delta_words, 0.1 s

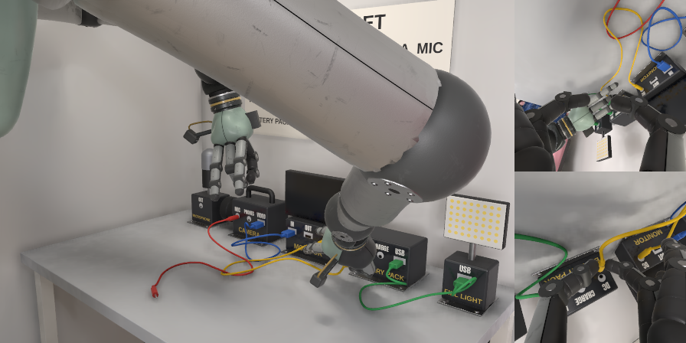R 174 348 856, 15 63 76, -78 -40 49, 5, tips 0 -10 144, 23 81 144, 0 13 145, -23 83 144. L -17 201 873, 26 96 -7, 30 -1 95, 23, tips 0 21 129, 23 -102 129, 0 -19 131, -23 -103 129. Base. Camera 395, 0 20 98, 100 0 0

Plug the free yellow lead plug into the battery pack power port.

R right 7 up 7 away 10 cw 1 close 5t500524486i500501499m500466480r500507496 L right 0 close 1t500501500i500500500m500500500r500501501 B500500500
